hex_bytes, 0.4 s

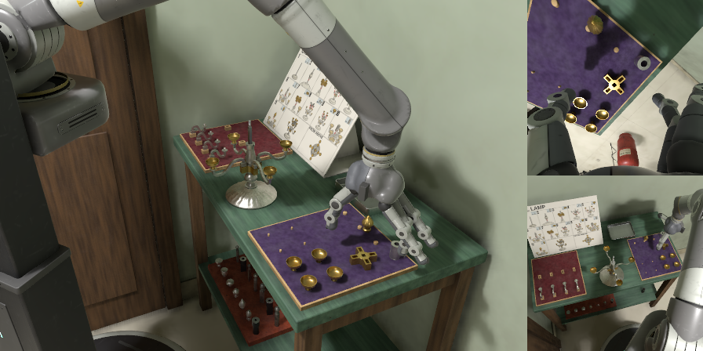R 215 621 798, -1 100 0, 84 0 -55, 136, tips 0 -82 177, 30 125 157, 0 78 179, -30 125 157. Base. Camera 712, 0 51 86, 100 1 0

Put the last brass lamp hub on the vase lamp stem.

8187F58898008008004AA8008707FC8008008008007277FF800800800800800800
